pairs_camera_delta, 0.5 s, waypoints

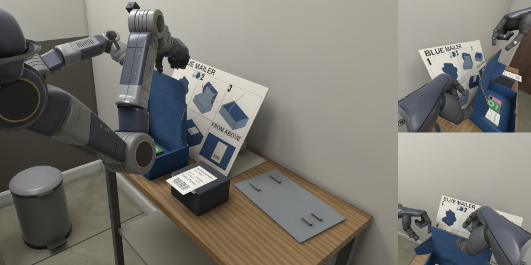R -96 -195 1019, -26 54 80, 77 -39 51, 17, tips 15 24 125, 15 69 125, 6 43 74, -10 40 66, -21 39 60. L -196 -151 1197, 10 96 -25, -100 9 -4, 17, tips 15 -25 124, 15 -69 125, 6 -43 74, -10 -40 66, -21 -39 60. Base. Camera 1402, 4 -89 -46

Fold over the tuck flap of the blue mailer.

R: position x=+2 y=+26 z=+15 rotation rx=+0.1 ry=+0.0 rz=-0.1 grip=-9 thumb thumb_x=+0 thumb_y=+8 thumb_z=+0 index index_x=+0 index_y=-5 index_z=+0 middle middle_x=+0 middle_y=+0 middle_z=+0 ring ring_x=+0 ring_y=+0 ring_z=+0 little little_x=+0 little_y=+0 little_z=+0 | L: position x=+0 y=+0 z=+1 rotation rx=+0.2 ry=-0.1 rz=+0.0 grip=-1 index index_x=+0 index_y=+0 index_z=+0 middle middle_x=+0 middle_y=+0 middle_z=-1 ring ring_x=+0 ring_y=+1 ring_z=+0 little little_x=+0 little_y=+0 little_z=+0 | base forward=+0 left=+0 turn_left=+0.0
